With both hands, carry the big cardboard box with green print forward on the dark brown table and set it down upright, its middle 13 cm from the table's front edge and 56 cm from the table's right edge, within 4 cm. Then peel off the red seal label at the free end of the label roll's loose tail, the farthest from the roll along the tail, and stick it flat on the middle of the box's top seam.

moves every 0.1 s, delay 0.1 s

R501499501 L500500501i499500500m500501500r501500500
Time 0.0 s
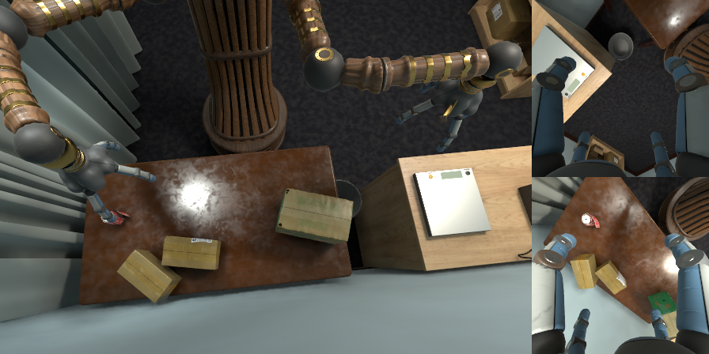C573 R387698305500600500600500510195t500390679i609500679m500609679r391500679e331642393 L640709364500600500400500490195t500610679i610500679m500390679r390500679e538654371

R506503499500500498500t500506500i494500500m500494500r506500500 L498503498499501501500t500494500i494500500m500506500r506500500
R516508495499500496500t500512500i489500500m500489500r511500500 L494509493497502504500t500488500i488500500m500512500r512500500
R527515490499500493500t500511500i489500500m500489500r511500500 L490516487494502506500t500489500i489500500m500512500r512500500
R536521486499500490500t500509500i489500500m500489500r511500500e512524482 L488521481492503508500t500491500i489500500m500511500r511500500
R541524484499500488500t500506500i489500500m500489500r511500500e513527482 L485524478492504509500t500494500i489500500m500511500r511500500
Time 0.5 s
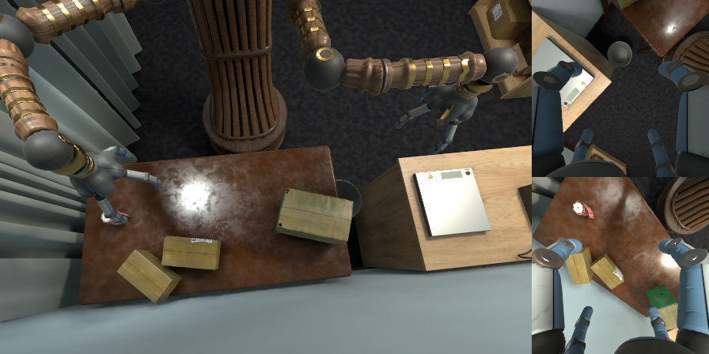C573 R398704300510599499599490510173t500403679i596500679m500596679r404500679e334649388 L636715358492599493401491494173t500597679i596500679m500404679r404500679e539654371

R542524483498500488500t500505500i489500500m500489500r511500500e515529481 L485524479491505510500t500495500i489500500m500511500r511500500
R542524483498500488500t500505500i489500500m500489500r511500500e515531483 L484524479491505510500t500495500i489500500m500511500r511500500
R542524484498500487500t500507500i491500500m500491500r509500500e515532484 L485524479491504509500t500493500i496500500m500504500r504500500
R542524484498501487500t500508500i496500500m500496500r504500500e516532485 L485525479491504509500t500492500i496500500m500504500r504500500
R541524483498501488500t500508500i497500500m500497500r503500500e520533483 L484525479491504510500t500491500i496500500m500504500r504500500
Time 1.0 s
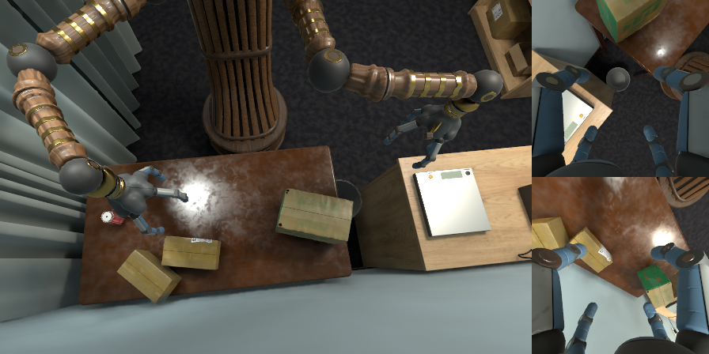C573 R421718290532595497594468510148t500414679i582500679m500582679r418500679e341664379 L627729345473594480404474505150t500586679i584500679m500416679r416500679e542656372

R542524483498500488500t500499500i496500500m500496500r504500500e521533484 L484525479491504510500t500501500i495500500m500505500r505500500
R542524483498500487500t500506500i482500499m500483499r517500499e522532486 L485524479491504509500t500493500i483500499m500517499r517500499
R541525484498501487500t500502500i499500500m500499500r501500500 L485525479491504509500t500498500i499500500m500501500r501500500
R541524484498501488500t500507500i496500500m500496500r504500500 L484524478491504509500i499500500m500501500r501500500
R541525484498500488500t500501500i508500500m500508500r492500500 L484525479491504509500t500500499i507500500m500492500r492500500
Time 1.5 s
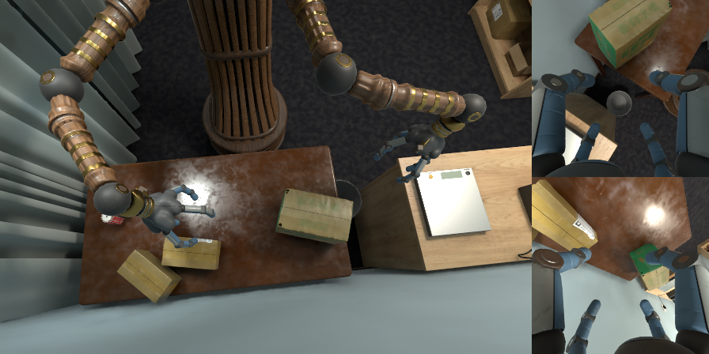C573 R445731280552585495585448510135t500420679i575500679m500575679r425500679e352681372 L617743332455584469411459518136t500580679i576500679m500424679r424500679e549661372

R542525483498500487500e530532489 L485524479491504510500m500496500r496500500e519515503
R542525483497501487500e531530490 L487521482491504510500t500499500e522514505
R542525483497501488500e534531492 L489518486491504509500
R541524484498501488500e539532492 L491517489492504508500i501500500
R541525484498501488500i501500500e542530493 L490518489493503507500
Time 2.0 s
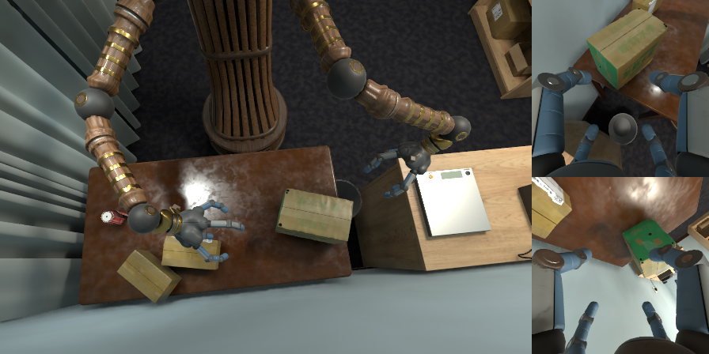C573 R468745270570571494571431512139t500421679i579500679m500579679r421500679e369698367 L610754322438569461421448533139t500580679i579500679m500421679r421500679e558669374

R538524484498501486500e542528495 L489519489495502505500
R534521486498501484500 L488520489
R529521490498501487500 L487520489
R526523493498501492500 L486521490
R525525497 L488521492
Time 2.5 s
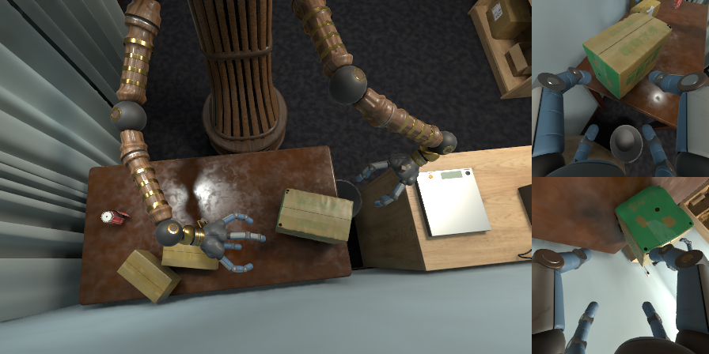C573 R487757263584553492554417514139t500421679i579500679m500579679r421500679e388710366 L603766315434564460424445536139t500580679i579500679m500421679r421500679e559677374

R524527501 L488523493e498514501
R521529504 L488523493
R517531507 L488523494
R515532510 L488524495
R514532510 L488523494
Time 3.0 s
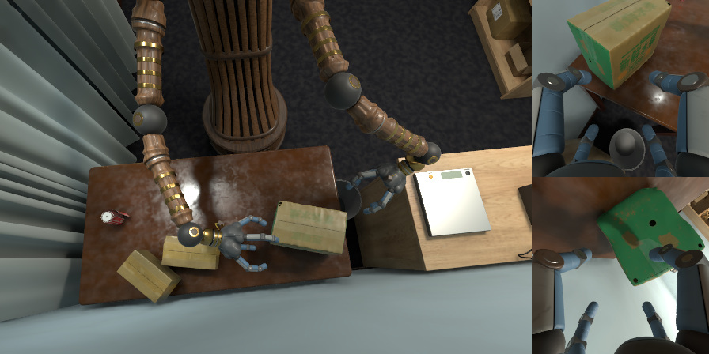C573 R499774264584553492553417514139t500421679i579500679m500579679r421500679e402717367 L597779311434564460425445536139t500580679i579500679m500421679r421500679e557685374

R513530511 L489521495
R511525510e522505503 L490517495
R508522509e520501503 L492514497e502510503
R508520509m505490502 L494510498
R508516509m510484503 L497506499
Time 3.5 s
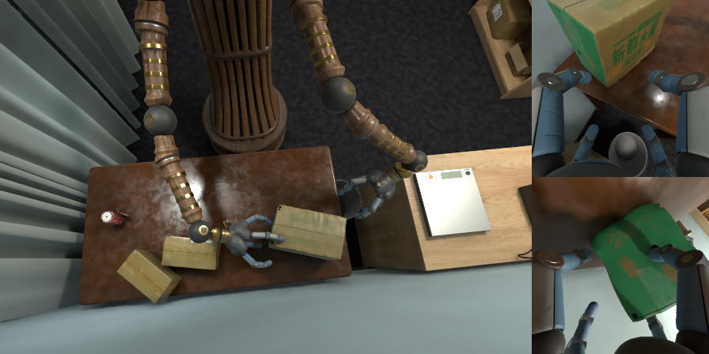C573 R503785267586549490550415513155t500421679i579500679m490596675r421500679e408721369 L592788308435564460424446536139t500580679i579500679m500421679r421500679e557690375

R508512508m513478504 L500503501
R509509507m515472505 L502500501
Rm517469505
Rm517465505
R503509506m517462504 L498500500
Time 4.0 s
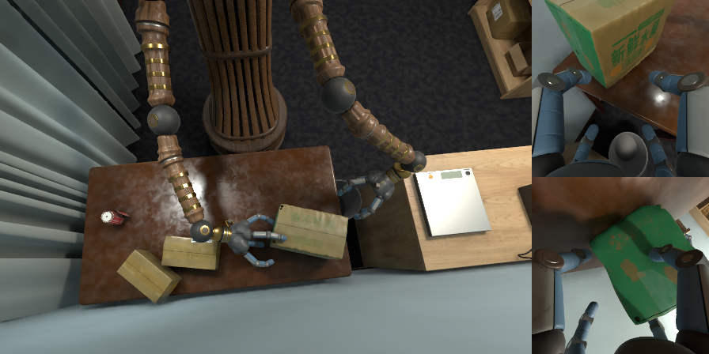C573 R504785267587548490549414512157t500421679i579500679m493597676r421500679e410722369 L593789308435564460424446536139t500580679i579500679m500421679r421500679e557691375

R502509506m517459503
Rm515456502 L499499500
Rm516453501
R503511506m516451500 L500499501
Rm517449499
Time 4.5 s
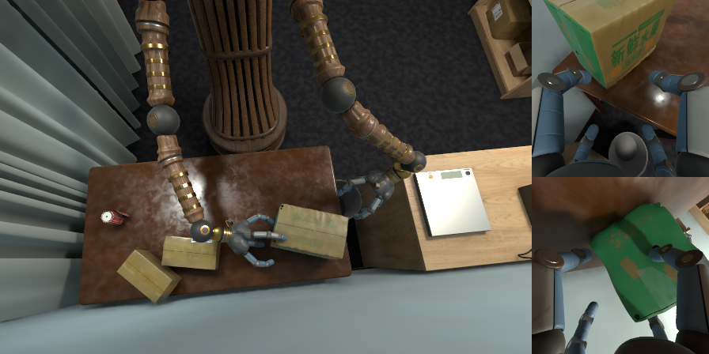C573 R505785267587548490549413512154t500420679i579500679m495594677r421500679e410721369 L593789308435564460424446536139t500580679i579500679m500421679r421500679e557691375

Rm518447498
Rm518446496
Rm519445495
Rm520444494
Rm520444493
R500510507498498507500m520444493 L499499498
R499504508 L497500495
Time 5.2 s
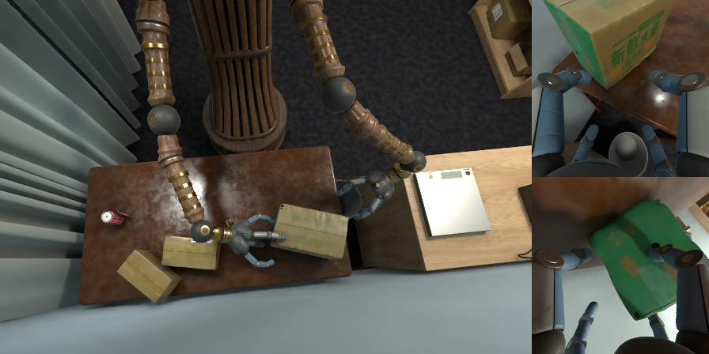C573 R505784267587548490548413511149t500420679i579500679m498589678r421500679e409721369 L592789308435564460424446536139t500580679i579500679m500421679r421500679e557691375

R496495506m520446492 L495500491
R491487502497498506500 L493500488
R486487492493501505500m519454491 L493500486
R481495478489505505500m514462491 L493500485
R480505471487506504500i497502500m506470493 L493499485
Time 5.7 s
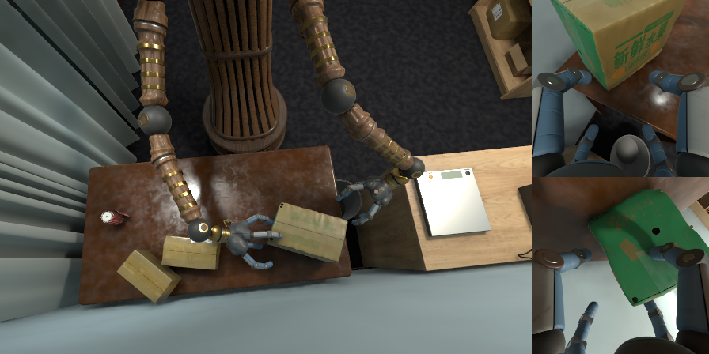C573 R502777262585551484553417515127t500420679i582499679m517567677r421500679e401720368 L590790301435564460424445536139t500580679i579500679m500421679r421500679e557693376

R481513470488507503500m499473495 L493500485
R485521478491505503500m497475496 L493501485
R492528490m499476496 L494502488
R498529500m504476496 L495501491
R500527504498501505500m506472497 L497500494
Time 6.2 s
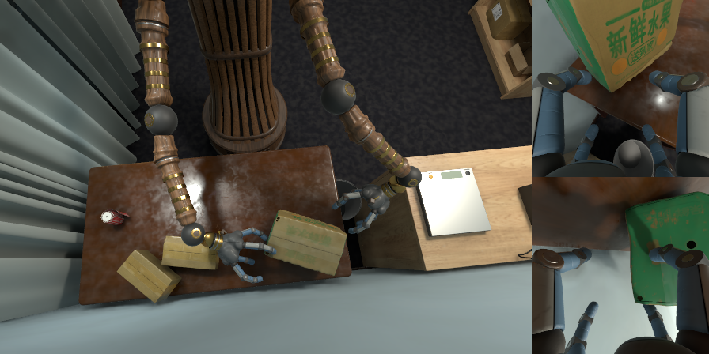C573 R495782252584547473552417520140t500420679i579500679m503580678r421500679e411719368 L586791293435564460424446536139t500580679i579500679m500421679r421500679e558696376

R501523504i500499500m506468497 L498500496
R503519503m507464498 L501500498
Rm508460498 Le506500503
Rm509459498
R504514503m510458498 L500500501
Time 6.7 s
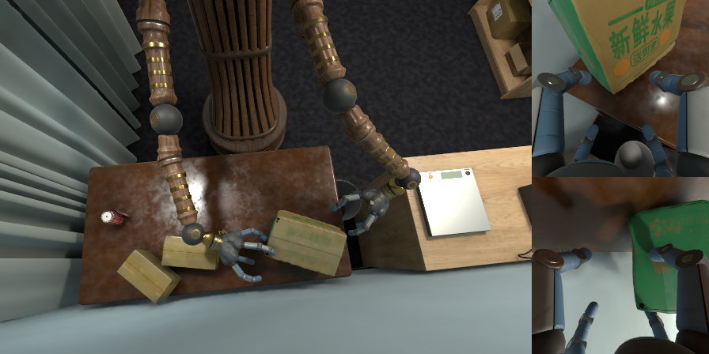C573 R495784252585545472551417520146t500420679i579500679m498586677r421500679e413719368 L586791292435564460424446536139t500580679i579500679m500421679r421500679e560695377

Rm511457498
R503514504m512456497 L498500500
Rm513455497
R503512505m513454497
R504510507m514453497
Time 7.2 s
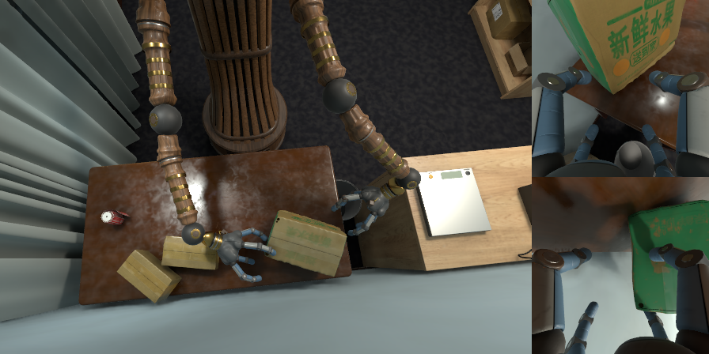C573 R495784252585545472551417520144t500420679i579500679m498584678r421500679e411721369 L586791292435564460424446536139t500580679i579500679m500421679r421500679e559695377

R505509510e486504501 L500500500
R505508514m514456496e481506502
R505509516m514457495e482506503
R506509518499499507500m517459495e485505503 L500499501
R506509518e489504503
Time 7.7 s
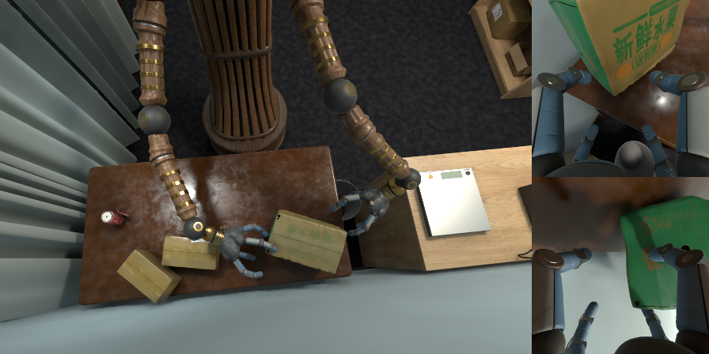C573 R497782257584546471552417520138t500420679i579500679m497578679r421500679e398726372 L586791292435564460424446536139t500580679i579500679m500421679r421500679e560696377

R505510517m518460495e492503502
R504511514m516461495
R503511511
R501511508
R500509505
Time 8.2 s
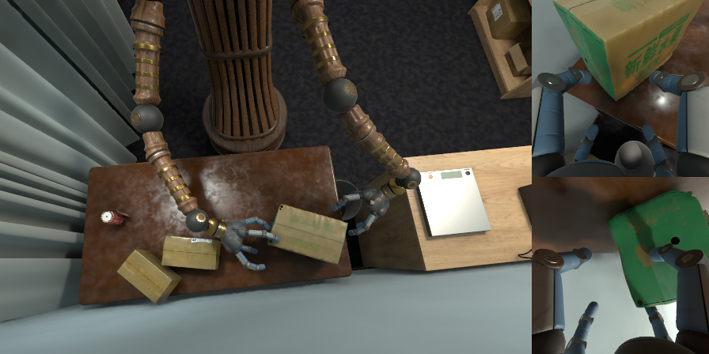C573 R498780263584546471553417520140t500420679i579500679m506580679r421500679e391728374 L586791292435564460424446536139t500580679i579500679m500421679r421500679e560696377

R499504503
R499497501m508461494
R498490500m505462494 L499499501
R497485501m503466494
R496486501m500474495
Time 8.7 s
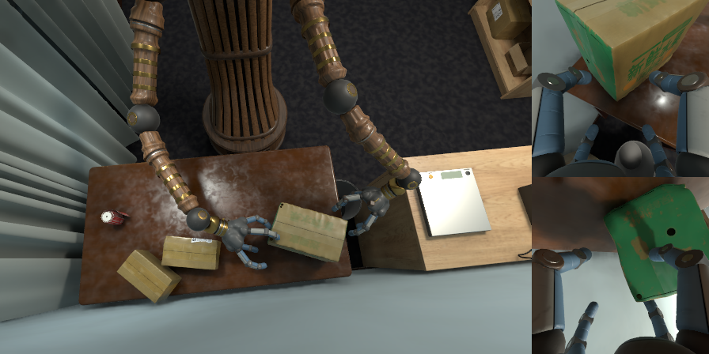C573 R499775263582549472555419520122t500420679i579500679m512562678r421500679e388725373 L587791292435564460424446536139t500580679i579500679m500421679r421500679e559695377

R496490501m499484497
R497495501m497494499
Rm496503501
R498499502m496509502 L499499501
Rm496515502 L499499501
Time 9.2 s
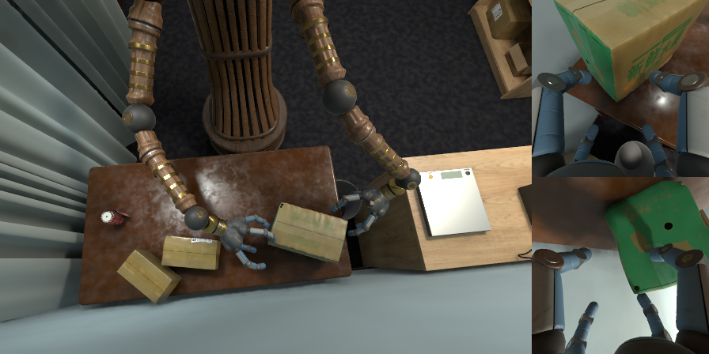C573 R498773263581550471557420521114t500420679i579500679m508554677r421500679e386724372 L586791292435564460424446536139t500580679i579500679m500421679r421500679e559695376

R499498501m493521502
Rm494520501
R499498502t500501500r501500500 L499499502
R499495502t500495500i505500500m498512500r495500500e503495496
R499492501t500494500i506500500m499509500r494500500
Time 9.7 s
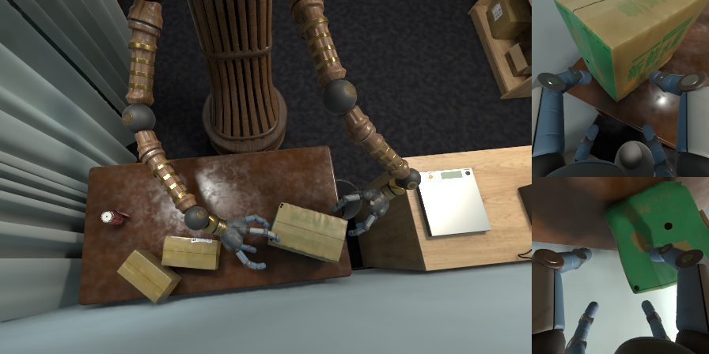C573 R498772263581551471557420521139t500420679i580500679m500579679r420500679e386723372 L586791292435564460424446536139t500580679i579500679m500421679r421500679e559695376

R497491502r494500500
R496493503
R496496502
hold
hold
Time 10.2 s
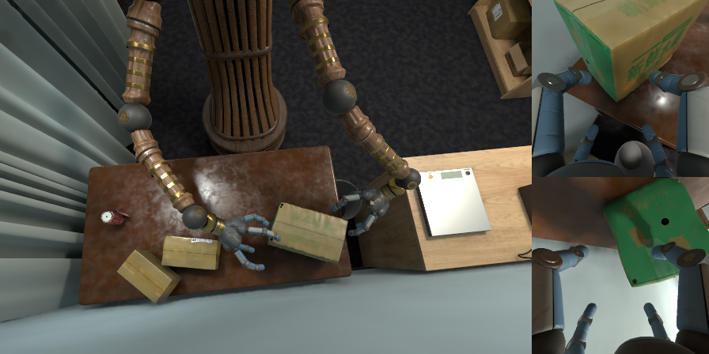C573 R497770263581551471557420521151t500415679i585500679m500585679r415500679e384722372 L586791292435564460424446536139t500580679i579500679m500421679r421500679e559695376

hold
hold
hold
R498498503
R498497503
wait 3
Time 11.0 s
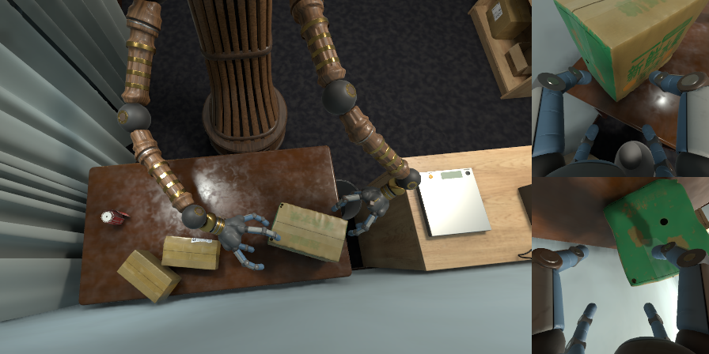C573 R497769264581551471557420521151t500415679i585500679m500585679r415500679e383722372 L586791292435564460424446536139t500580679i579500679m500421679r421500679e559695376

R496503496500501500500 L499499500500501500500
R491507489500503500500t500505500i497500500m500498500r502500500 L499499499
R487512484500505500500t500506500i495500500m500496500r505500500 L499499497500502500500
R485516482500506500500 L498498496500503500500
R490521488500504500500t500499500i499500500m500501500r501500500 L497498496500503500500
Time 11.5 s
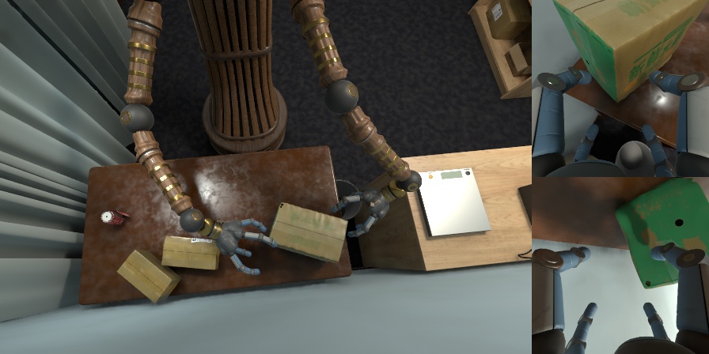C573 R492775257580551467558420517143t500420679i581500679m500582679r418500679e386723372 L586791290433564462426445538139t500580679i579500679m500421679r421500679e562697378

R496525497t500503500i492500500m500493500r507500500 L498498496499503500500
R500525501t500498500i499500500m500499500r502500500 L498499497499503500500
R501520502499501500500t500501500i496500500m500497500r504500500e517505500 L498499498
R500515503i503500500m500501500r498500500 L498498499500501500500
R499510502 L498497500
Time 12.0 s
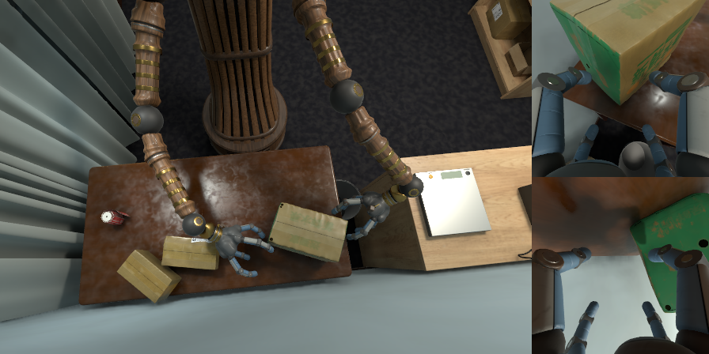C573 R492787256579550465558420517140t500420679i578500679m500579679r422500679e392727373 L585791288432564465427445542139t500580679i579500679m500421679r421500679e567700381

R499504502 L498498501
hold
hold
hold
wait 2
L498497503
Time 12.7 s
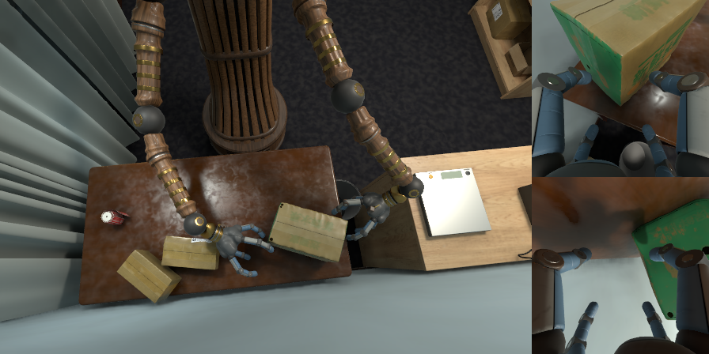C573 R492788256579551465558420517140t500420679i580500679m500580679r420500679e393728373 L585791288432564465427445542139t500580679i579500679m500421679r421500679e567701381

L497496504
hold
hold
hold
R502499503 L497499501
R504499504 L494499499
